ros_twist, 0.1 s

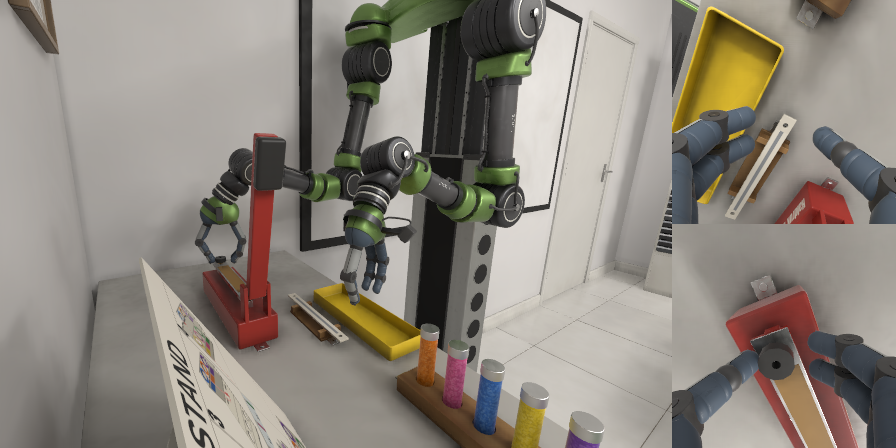R 570 -150 899, 0 0 -100, -96 28 0, 35, tips 0 -27 146, 12 26 147, -12 26 147. L 422 236 928, -1 0 -100, 92 39 0, 42, tips 0 30 146, 12 -29 147, -12 -29 147. Base. Camera 764 662 1176, -53 -81 -23, -84 54 2

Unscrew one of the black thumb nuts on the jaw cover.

right_twist: {linear: {x: 0.016, y: -0.001, z: 0.001}, angular: {x: 0.01, y: 0.01, z: -0.69}}
right_gripper: {position: 0.028}
right_thumb: {thumb_x: 0.000, thumb_y: -0.031, thumb_z: -0.003}
right_index: {index_x: 0.000, index_y: 0.029, index_z: -0.005}
right_middle: {middle_x: 0.000, middle_y: 0.029, middle_z: -0.005}
left_twist: {linear: {x: 0.000, y: 0.000, z: 0.000}, angular: {x: 0.00, y: 0.00, z: 0.00}}
left_gripper: {position: 0.043}
left_thumb: {thumb_x: 0.000, thumb_y: 0.000, thumb_z: 0.000}
left_index: {index_x: 0.000, index_y: 0.000, index_z: 0.000}
left_middle: {middle_x: 0.000, middle_y: 0.000, middle_z: 0.000}
cmd_vel: {linear: {x: 0.000, y: 0.000}, angular: {z: 0.00}}
